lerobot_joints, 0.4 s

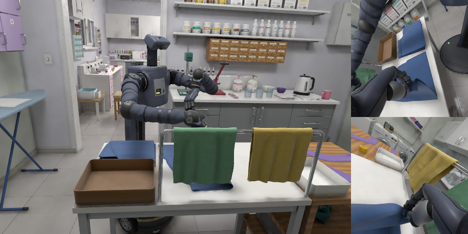R joints 68 51 -65 70 70 -43 8, 721 -356 142, 21 8 -98, 96 17 22, 0, tips 16 31 124, 22 46 124, 6 45 125, -12 47 122, -28 49 109. L joints 79 10 -65 103 84 -93 -28, 422 -63 237, 28 21 -94, 36 88 30, 0, tips 16 -55 121, 21 -69 126, 4 -71 125, -13 -63 121, -28 -66 109. Torso joints 681. Base. Camera 1009 -1235 614, -49 81 -31, 85 53 4
{"right_j1.pos": 67.5, "right_j2.pos": 50.8, "right_j3.pos": -64.7, "right_j4.pos": 69.9, "right_j5.pos": 70.4, "right_j6.pos": -42.6, "right_j7.pos": 8.2, "right_grip.pos": 0, "right_thumb_x.pos": 16.1, "right_thumb_y.pos": 31.4, "right_thumb_z.pos": 123.7, "right_index_x.pos": 21.7, "right_index_y.pos": 46.2, "right_index_z.pos": 124.3, "right_middle_x.pos": 6.4, "right_middle_y.pos": 45.4, "right_middle_z.pos": 125.1, "right_ring_x.pos": -12.5, "right_ring_y.pos": 47.4, "right_ring_z.pos": 122.0, "right_little_x.pos": -28.1, "right_little_y.pos": 49.2, "right_little_z.pos": 109.2, "left_j1.pos": 78.8, "left_j2.pos": 10.1, "left_j3.pos": -64.8, "left_j4.pos": 103.0, "left_j5.pos": 83.7, "left_j6.pos": -93.3, "left_j7.pos": -28.0, "left_grip.pos": 0, "left_thumb_x.pos": 15.5, "left_thumb_y.pos": -55.4, "left_thumb_z.pos": 121.2, "left_index_x.pos": 21.3, "left_index_y.pos": -69.4, "left_index_z.pos": 125.5, "left_middle_x.pos": 3.7, "left_middle_y.pos": -70.7, "left_middle_z.pos": 125.2, "left_ring_x.pos": -12.5, "left_ring_y.pos": -63.1, "left_ring_z.pos": 120.8, "left_little_x.pos": -28.0, "left_little_y.pos": -66.4, "left_little_z.pos": 109.2, "t1.pos": 680.6, "forward.pos": 0.0, "left.pos": 0.0, "turn_left.pos": 0.0}

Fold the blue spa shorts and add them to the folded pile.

{"right_j1.pos": 63.9, "right_j2.pos": 55.0, "right_j3.pos": -63.7, "right_j4.pos": 73.4, "right_j5.pos": 72.4, "right_j6.pos": -39.2, "right_j7.pos": 7.3, "right_grip.pos": 0, "right_thumb_x.pos": 18.8, "right_thumb_y.pos": 60.8, "right_thumb_z.pos": 111.6, "right_index_x.pos": 18.7, "right_index_y.pos": 31.7, "right_index_z.pos": 116.8, "right_middle_x.pos": 5.1, "right_middle_y.pos": 38.8, "right_middle_z.pos": 121.1, "right_ring_x.pos": -12.5, "right_ring_y.pos": 47.3, "right_ring_z.pos": 122.0, "right_little_x.pos": -27.9, "right_little_y.pos": 49.7, "right_little_z.pos": 109.2, "left_j1.pos": 77.8, "left_j2.pos": 5.5, "left_j3.pos": -68.7, "left_j4.pos": 106.4, "left_j5.pos": 78.8, "left_j6.pos": -92.4, "left_j7.pos": -21.2, "left_grip.pos": 0, "left_thumb_x.pos": 18.8, "left_thumb_y.pos": -75.4, "left_thumb_z.pos": 109.8, "left_index_x.pos": 20.6, "left_index_y.pos": -52.3, "left_index_z.pos": 120.7, "left_middle_x.pos": 3.8, "left_middle_y.pos": -61.9, "left_middle_z.pos": 122.5, "left_ring_x.pos": -12.5, "left_ring_y.pos": -65.6, "left_ring_z.pos": 122.0, "left_little_x.pos": -28.0, "left_little_y.pos": -66.4, "left_little_z.pos": 109.2, "t1.pos": 680.6, "forward.pos": -0.1, "left.pos": 0.0, "turn_left.pos": 0.0}
